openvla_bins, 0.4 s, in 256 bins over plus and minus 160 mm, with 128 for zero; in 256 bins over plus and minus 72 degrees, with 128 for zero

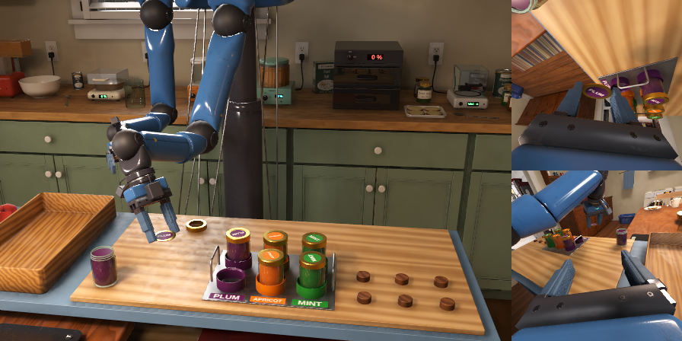R -368 -14 1594, 36 48 -80, -93 14 -33, 86. L -217 145 1271, 38 92 -6, 73 -26 64, 52. Base. Camera 731, -2 -93 -36

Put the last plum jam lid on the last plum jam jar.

128 128 128 128 128 128 233 53 130 130 128 121 125 114 128 128 128
